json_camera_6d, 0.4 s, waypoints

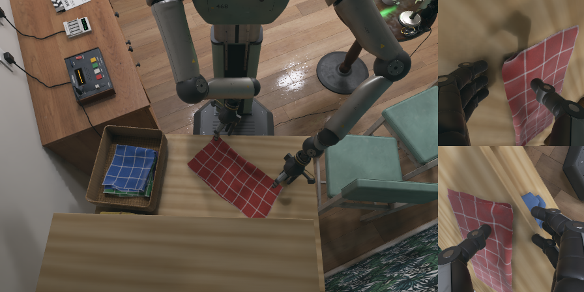R 10 -55 1354, -26 71 65, 52 -47 72, 73, tips 0 -38 145, 23 36 147, 0 53 147, -23 38 147. L 256 147 1263, -37 61 70, -70 31 -64, 61, tips 0 38 145, 23 -41 147, 0 -41 147, -23 -41 147. Base. Camera 2008, -3 -38 -93
{"right": {"position": [0.010, -0.055, 1.354], "rotation": [-0.813, -0.528, 0.245, 0.518, -0.466, 0.717], "gripper": 0.073, "thumb": [0.000, -0.038, 0.145], "index": [0.023, 0.036, 0.147], "middle": [0.000, 0.053, 0.147], "ring": [-0.023, 0.038, 0.147]}, "left": {"position": [0.256, 0.147, 1.263], "rotation": [0.614, 0.724, -0.313, -0.697, 0.313, -0.645], "gripper": 0.061, "thumb": [0.000, 0.038, 0.145], "index": [0.023, -0.041, 0.147], "middle": [0.000, -0.041, 0.147], "ring": [-0.023, -0.041, 0.147]}, "base": [0.000, 0.000, 0.000]}

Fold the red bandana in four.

{"right": {"position": [0.016, -0.069, 1.341], "rotation": [-0.833, -0.505, 0.224, 0.507, -0.536, 0.675], "gripper": 0.057, "thumb": [0.000, -0.038, 0.145], "index": [0.023, 0.037, 0.147], "middle": [0.000, 0.037, 0.146], "ring": [-0.023, 0.040, 0.147]}, "left": {"position": [0.264, 0.134, 1.249], "rotation": [0.696, 0.661, -0.281, -0.660, 0.436, -0.612], "gripper": 0.059, "thumb": [0.000, 0.038, 0.145], "index": [0.023, -0.037, 0.147], "middle": [0.000, -0.038, 0.147], "ring": [-0.023, -0.037, 0.147]}, "base": [0.000, 0.000, 0.000]}
